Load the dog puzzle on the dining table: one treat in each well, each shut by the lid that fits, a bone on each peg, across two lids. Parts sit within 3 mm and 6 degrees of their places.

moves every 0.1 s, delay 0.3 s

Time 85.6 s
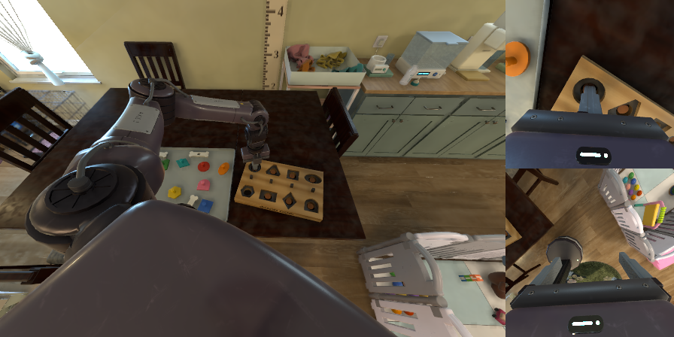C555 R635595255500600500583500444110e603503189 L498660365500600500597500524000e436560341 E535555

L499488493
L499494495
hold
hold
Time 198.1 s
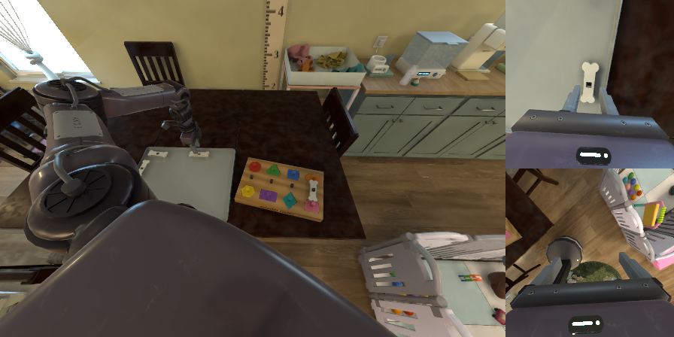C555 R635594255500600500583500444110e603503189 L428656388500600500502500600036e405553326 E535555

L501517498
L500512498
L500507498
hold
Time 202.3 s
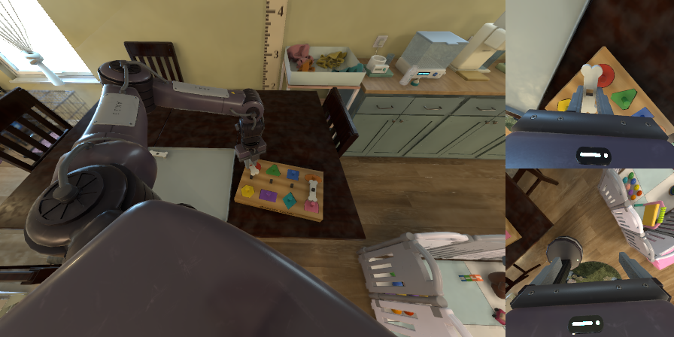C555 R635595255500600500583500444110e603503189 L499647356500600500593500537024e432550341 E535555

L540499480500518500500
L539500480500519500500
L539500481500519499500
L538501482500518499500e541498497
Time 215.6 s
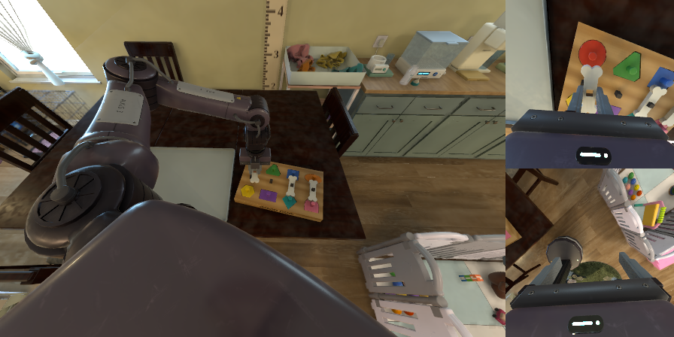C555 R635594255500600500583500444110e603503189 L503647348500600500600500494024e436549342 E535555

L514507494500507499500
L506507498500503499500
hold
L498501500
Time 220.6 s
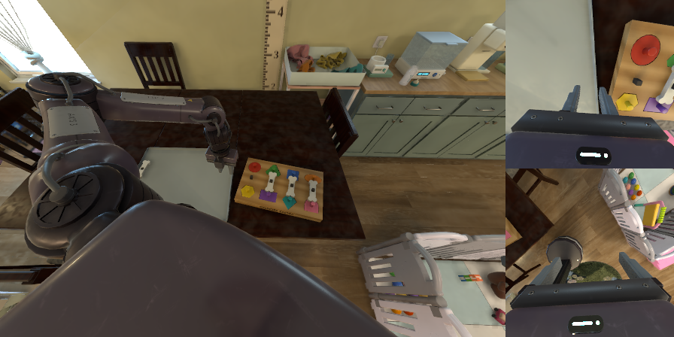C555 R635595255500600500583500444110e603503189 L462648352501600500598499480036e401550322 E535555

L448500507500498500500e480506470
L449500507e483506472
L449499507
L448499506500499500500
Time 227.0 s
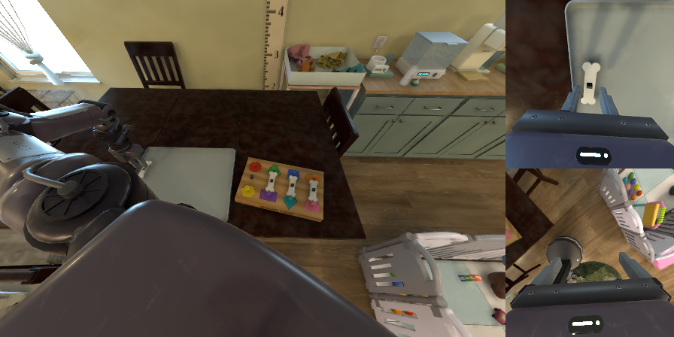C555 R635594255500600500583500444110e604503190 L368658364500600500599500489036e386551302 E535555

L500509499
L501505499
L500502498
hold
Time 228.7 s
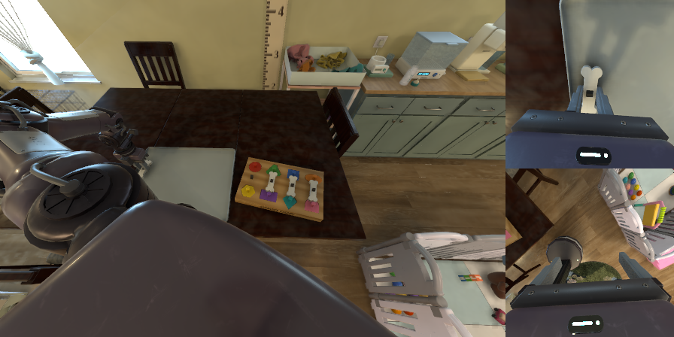C555 R635594255500600500583500444110e604503189 L368661364500600500599500489024e387551303 E535555

L543477493500501500500
L551489493500502500500
L553496492
L553499492500501500500
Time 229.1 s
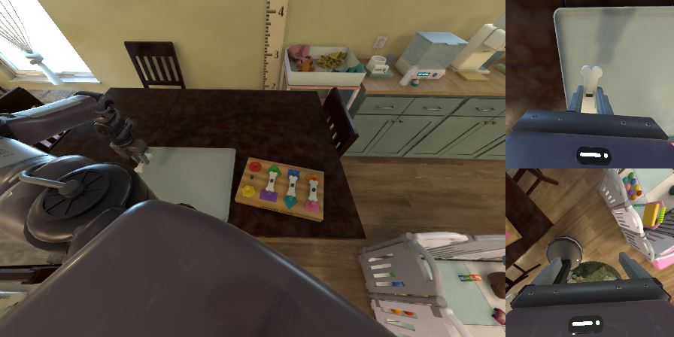C555 R635594255500600500583500444110e604503190 L381648363500600500599500488024e383550295 E535555

L553499492500501499500
L553499492500502499500
L552499492
L553499492500501500500e509504518
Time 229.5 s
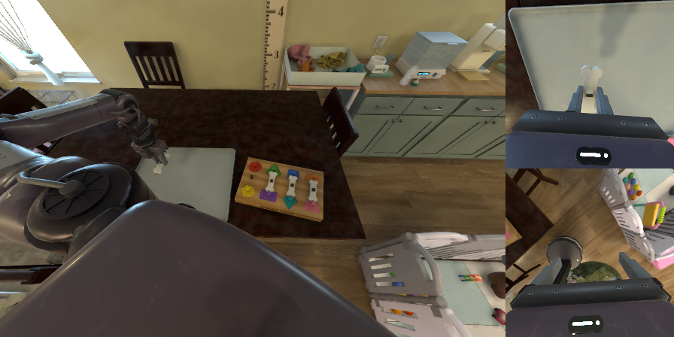C555 R635594255500600500583500444110e604503189 L404647360500600500599500486024e383549295 E535555

L552499492500501500500e511505520
L552499492500502500500
L553499492
L553500492500501499500
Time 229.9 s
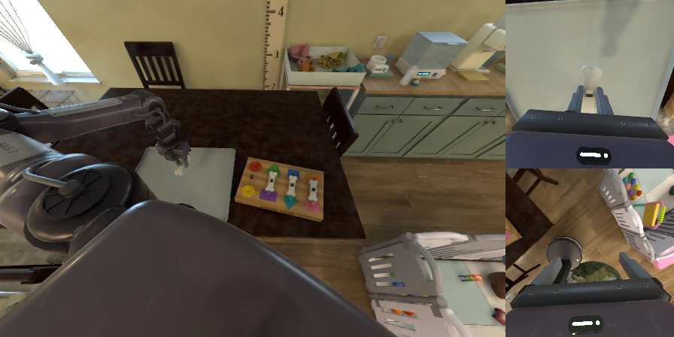C555 R635594255500600500583500444110e604503190 L427647357500600500599500484024e386550302 E535555

L552499493500501499500
L552499492500502500500
L553499492
L553499492500501500500
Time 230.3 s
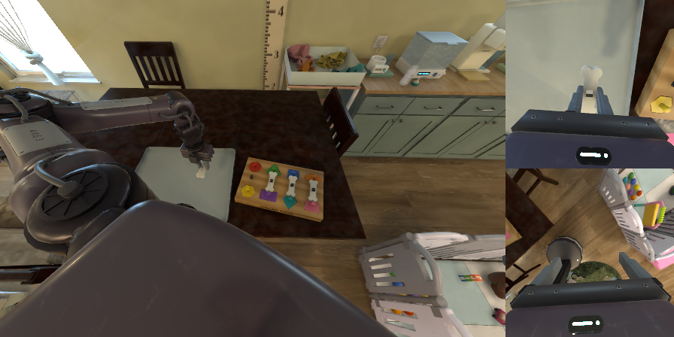C555 R635594255500600500583500444110e603503189 L453647355500600500598500481024e394551315 E535555

L552499493500501500500e538500532
L551500493500502499500e541499529
L548500493
L541503493500501500500
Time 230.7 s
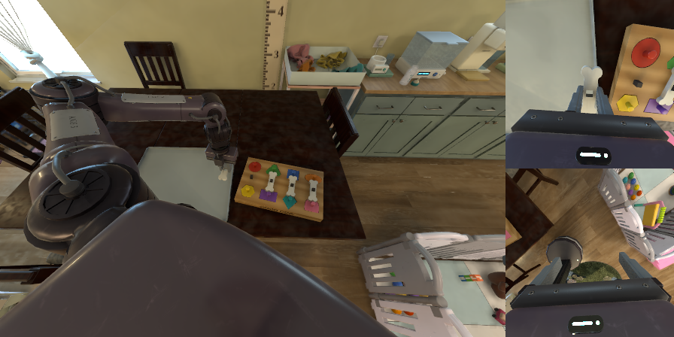C555 R635594255500600500583500444110e603503189 L476647352500600500598500479024e409552329 E535555

L532505494500502500500
L521507496
L510507498
L503505499
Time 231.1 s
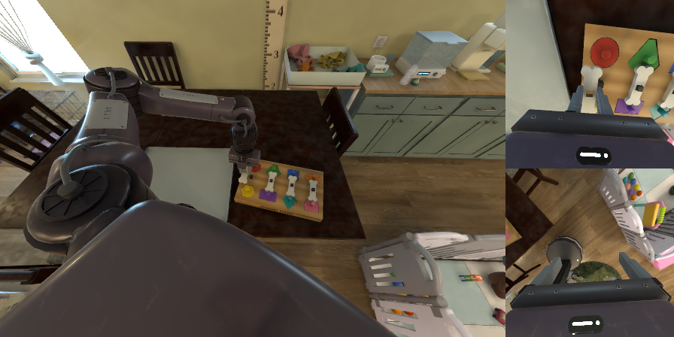C555 R635595255500600500583500444110e603503189 L492648350500600500597500477024e424553338 E535555

hold
hold
hold
hold
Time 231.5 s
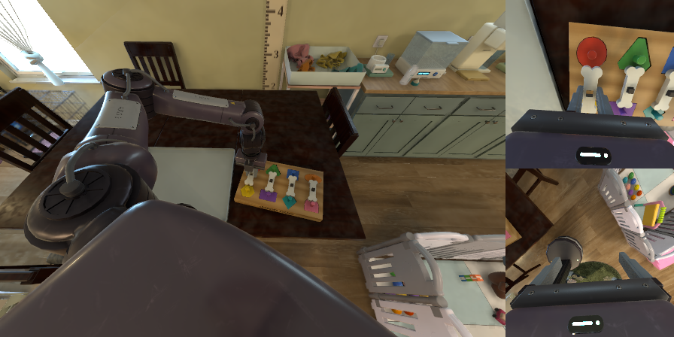C555 R635594255500600500583500444110e603503189 L495651349500600500597500477024e427554339 E535555

hold
hold
L498500500
hold
L498499500
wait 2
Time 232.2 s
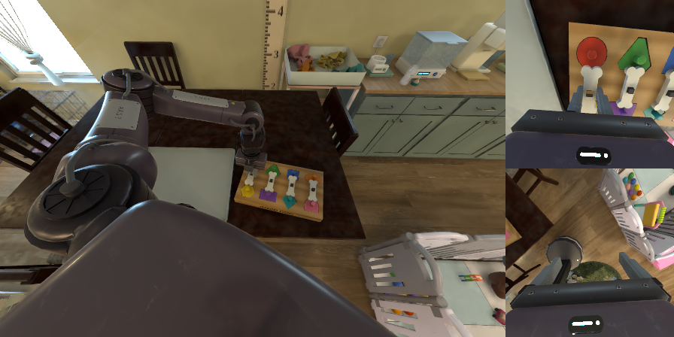C555 R635594255500600500583500444110e603503189 L495651350500600500597500477024e427554339 E535555

hold
L499501499
L499502500
L499503500
L499504499
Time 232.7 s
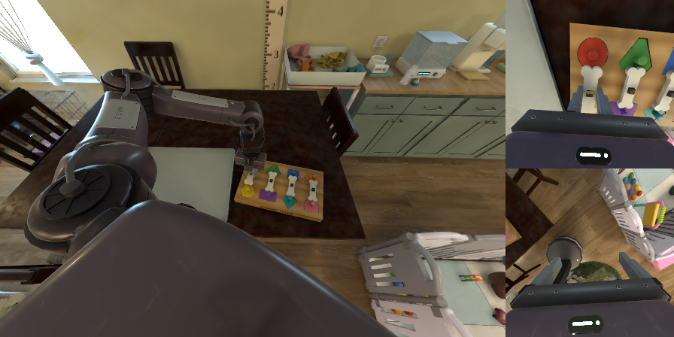C555 R635594255500600500583500444110e603503189 L495651350500600500597500477024e427554339 E535555

L499505499
L499505499
L499505499
L499505499
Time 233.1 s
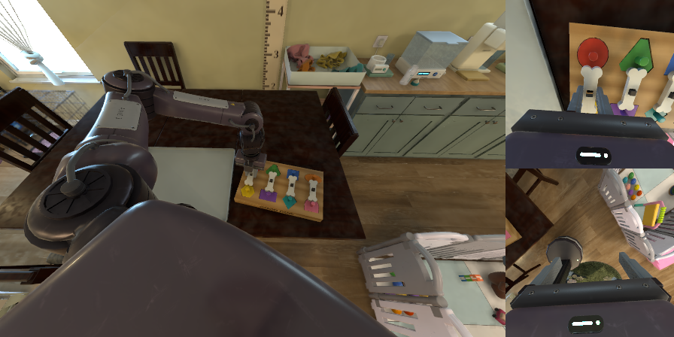C555 R635594255500600500583500444110e603503189 L495653350500600500597500477024e427555339 E535555

L499505499
L499505499
L499505499
L499504499
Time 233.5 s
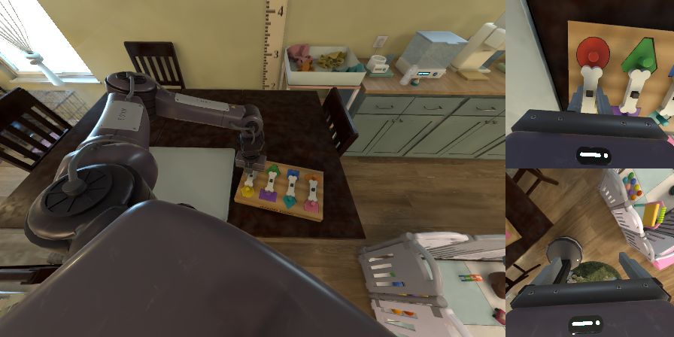C555 R635594255500600500583500444110e603503189 L495655350500600500597500477024e428556339 E535555

L499502499
L499499499
hold
hold
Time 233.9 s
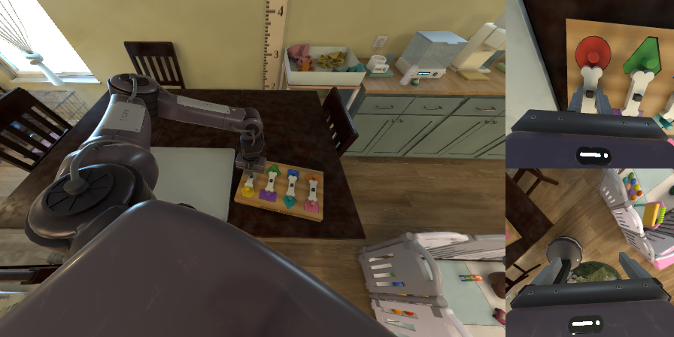C555 R635594255500600500583500444110e603503189 L495657350500600500597500477024e428557339 E535555

hold
hold
hold
L499499499500500500536
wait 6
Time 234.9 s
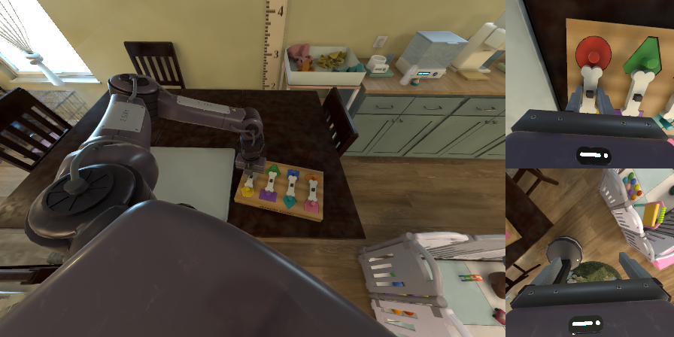C555 R635594255500600500583500444110e603503189 L494657350500600500597500477049e428557339 E535555

L500492499
L502479498
L505470496
L509466493
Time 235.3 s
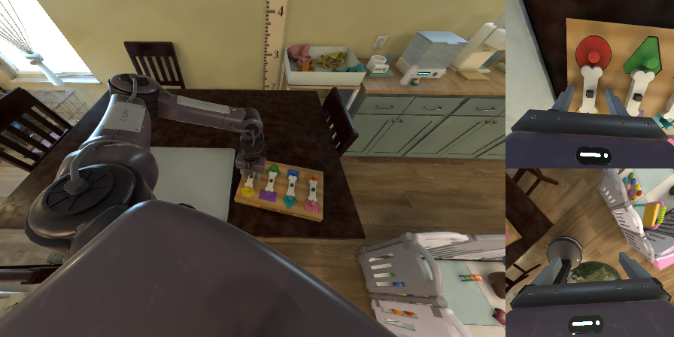C555 R635594255500600500583500444110e603503189 L494657350500600500597500477060e428556339 E535555

L514466492e512481505
L517468490e517473505
L519470489e521472505
L520471488e522473504
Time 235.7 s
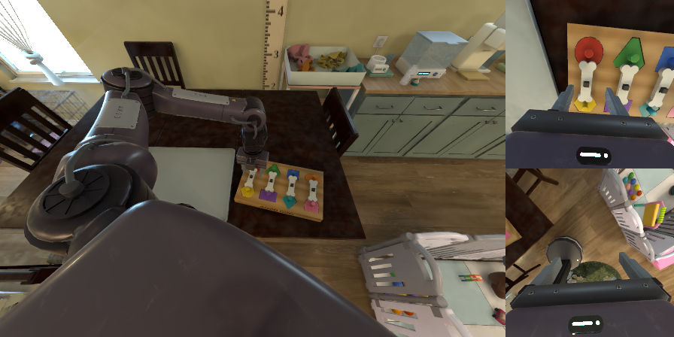C555 R635594255500600500583500444110e603503189 L498644348500600500597500477060e429551340 E535555

L520474489e523473502
L518479489e521477501
L513484491e518481499
L508489494e512487499
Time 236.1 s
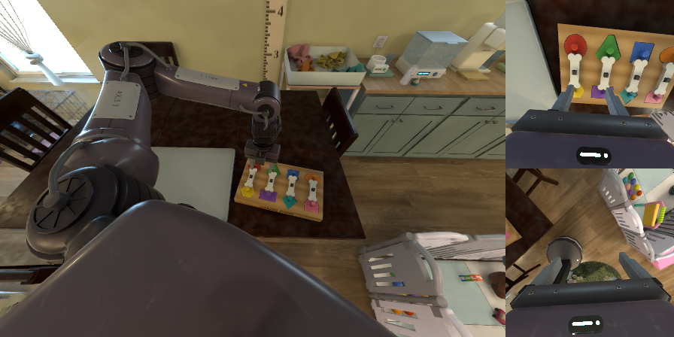C555 R635595255500600500583500444110e603503189 L507631344500600500597500477060e438539341 E535555

L503495497e506495500
Le504498500
L499500500
hold
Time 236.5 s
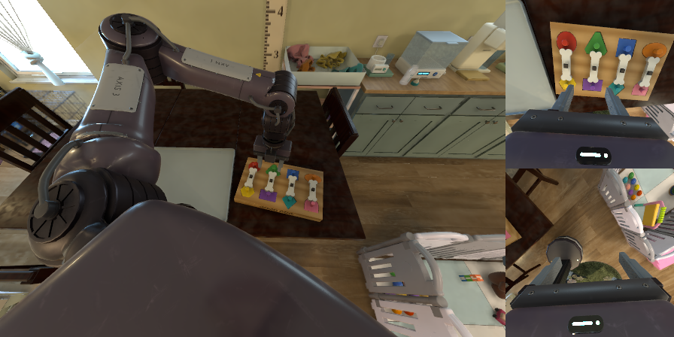C555 R635595255500600500583500444110e603503189 L512625341500600500597500477060e442532341 E535555

hold
hold
hold
hold
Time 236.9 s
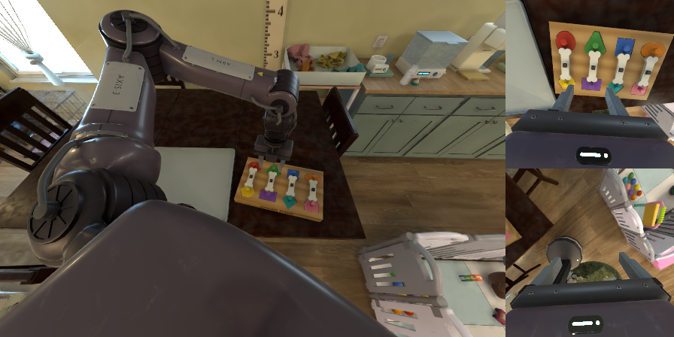C555 R635594255500600500583500444110e603503189 L513625341500600500597500477060e443532341 E535555

hold
hold
hold
hold
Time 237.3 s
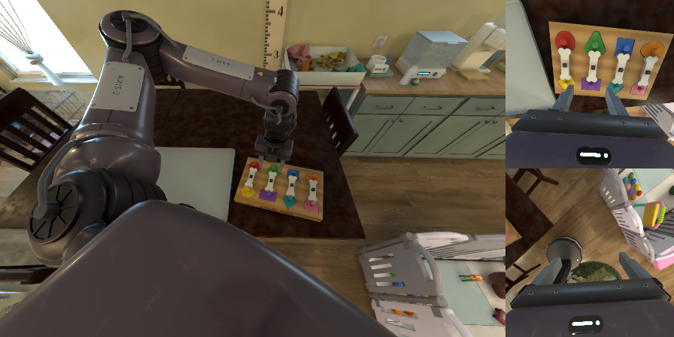C555 R635594255500600500583500444110e603503189 L513625341500600500597500477060e443532341 E535555

hold
hold
hold
hold
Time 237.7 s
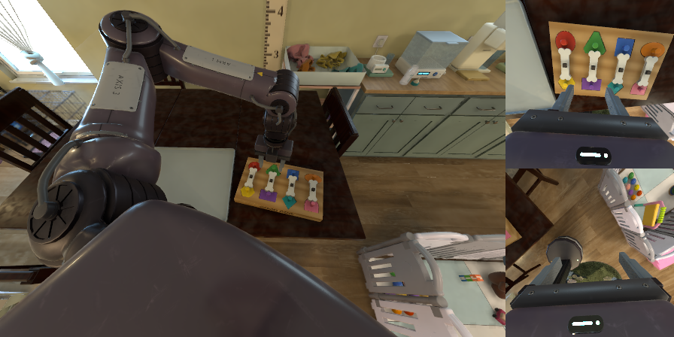C555 R635594255500600500583500444110e603503189 L513625341500600500597500477060e443532341 E535555

done
